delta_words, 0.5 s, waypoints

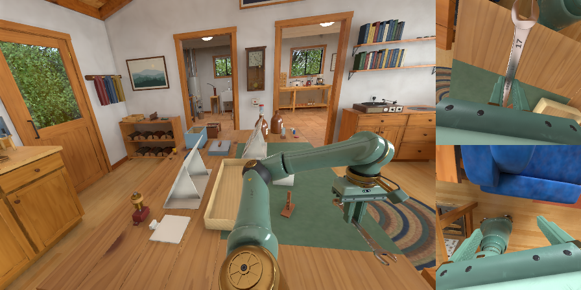R 494 360 -233, 0 100 0, 20 0 -98, 110. L 350 402 405, 1 100 0, -100 1 4, 16. Base. Camera 630, -3 36 93, 100 8 0

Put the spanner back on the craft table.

R right 0 open 1 L right 0 tipaway 0 close 16 B548491507
